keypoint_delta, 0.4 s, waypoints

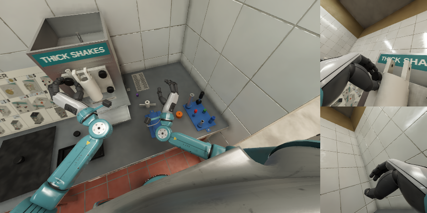R 16 409 402, -35 0 94, 72 -64 27, 35, tips 15 22 125, 24 72 126, 7 72 125. L -346 320 329, -34 0 94, 77 57 28, 28, tips 15 -25 125, 24 -69 126, 6 -68 126. Base. Camera 1344, 0 82 57, 100 0 0

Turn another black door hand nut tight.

R500500500503497501496503499t500500500i500500500m500500500 L500500500482487493516512506t501483494i499513497m500512496 B500500500
